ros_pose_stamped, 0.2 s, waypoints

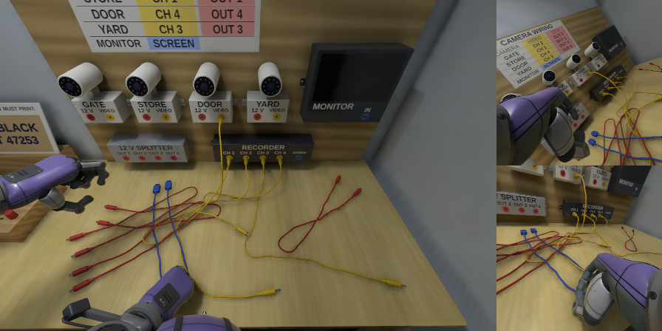R 338 179 -4, 26 31 -91, 77 -64 0, 0, tips 18 38 106, 20 51 108, 7 44 65, -10 41 58. L 460 310 182, 38 -21 -90, -79 42 -44, 13, tips 17 -27 106, 17 -66 108, 6 -43 74, -10 -40 66. Base. Head 0 43. Camera 177 0 514, 74 0 -68, 0 -100 0
right_pose: {position: {x: 0.3378, y: 0.1793, z: -0.0039}, orientation: {x: -0.885, y: -0.416, z: -0.188, w: 0.089}}
right_gripper: {position: 0.0000}
right_thumb: {thumb_x: 0.0181, thumb_y: 0.0381, thumb_z: 0.1062}
right_index: {index_x: 0.0197, index_y: 0.0509, index_z: 0.1080}
right_middle: {middle_x: 0.0065, middle_y: 0.0440, middle_z: 0.0653}
right_ring: {ring_x: -0.0099, ring_y: 0.0414, ring_z: 0.0579}
left_pose: {position: {x: 0.4603, y: 0.3099, z: 0.1816}, orientation: {x: -0.501, y: 0.836, z: -0.192, w: 0.115}}
left_gripper: {position: 0.0128}
left_thumb: {thumb_x: 0.0172, thumb_y: -0.0270, thumb_z: 0.1059}
left_index: {index_x: 0.0173, index_y: -0.0663, index_z: 0.1081}
left_middle: {middle_x: 0.0063, middle_y: -0.0433, middle_z: 0.0741}
left_ring: {ring_x: -0.0101, ring_y: -0.0403, ring_z: 0.0661}
base: {forward: 0.0000, left: 0.0000, turn_left: 0.000}
head: {pan: -0.001, tilt: 0.742}

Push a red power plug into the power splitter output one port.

right_pose: {position: {x: 0.3379, y: 0.1793, z: 0.0011}, orientation: {x: -0.885, y: -0.416, z: -0.188, w: 0.089}}
right_thumb: {thumb_x: 0.0191, thumb_y: 0.0481, thumb_z: 0.1002}
right_index: {index_x: 0.0211, index_y: 0.0400, index_z: 0.1002}
right_middle: {middle_x: 0.0065, middle_y: 0.0450, middle_z: 0.0633}
right_ring: {ring_x: -0.0099, ring_y: 0.0422, ring_z: 0.0563}
left_pose: {position: {x: 0.4604, y: 0.3099, z: 0.1816}, orientation: {x: -0.501, y: 0.836, z: -0.192, w: 0.115}}
left_gripper: {position: 0.0129}
left_thumb: {thumb_x: 0.0173, thumb_y: -0.0272, thumb_z: 0.1066}
left_index: {index_x: 0.0169, index_y: -0.0666, index_z: 0.1077}
left_middle: {middle_x: 0.0063, middle_y: -0.0436, middle_z: 0.0737}
left_ring: {ring_x: -0.0102, ring_y: -0.0405, ring_z: 0.0653}
